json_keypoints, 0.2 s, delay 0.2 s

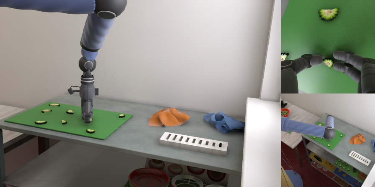R 170 -820 17, 0 0 -100, 93 -36 0, 24, tips 0 -24 158, 15 21 159, -15 24 160. Base. Camera -1106 -301 515, 82 -51 -26, -52 -85 5
{"arm": {"points": [169.4, -819.9, 136.5, 149.3, -811.8, 16.4, 190.5, -827.7, 16.6], "thumb": [0.0, -24.3, 158.1], "index": [15.2, 21.1, 159.3], "middle": [-15.2, 23.7, 159.9]}, "base": [0.0, 0.0, 0.000]}

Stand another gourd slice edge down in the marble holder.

{"arm": {"points": [170.0, -819.6, 142.5, 151.7, -812.1, 22.4, 189.3, -826.7, 22.6], "thumb": [0.0, -21.7, 156.8], "index": [15.2, 21.0, 159.4], "middle": [-15.2, 20.3, 159.2]}, "base": [0.0, 0.1, 0.000]}
